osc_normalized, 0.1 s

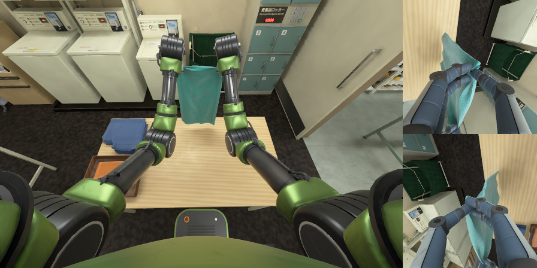R 810 -99 1335, 40 0 -91, -91 13 -40, 0, tips 0 -3 144, 12 1 145, -12 9 146. L 806 110 1335, 41 0 -91, 91 13 40, 0, tips 0 11 146, 12 -5 146, -12 -5 146. Base. Head 0 57. Camera 127 0 1781, 53 0 -85, 0 -100 0

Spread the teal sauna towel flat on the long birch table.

[0.010, -0.009, -0.003, 0.000, 0.000, 0.000, 1.00, 0.000, 0.000, 0.000, 0.000, 0.000, 0.000, 0.000, 0.000, 0.000, 0.014, -0.008, -0.005, 0.000, 0.000, 0.000, 1.00, 0.000, 0.000, 0.000, 0.000, 0.000, 0.000, 0.000, 0.000, 0.000, 0.000, 0.000, 0.000, 0.000, 0.000]
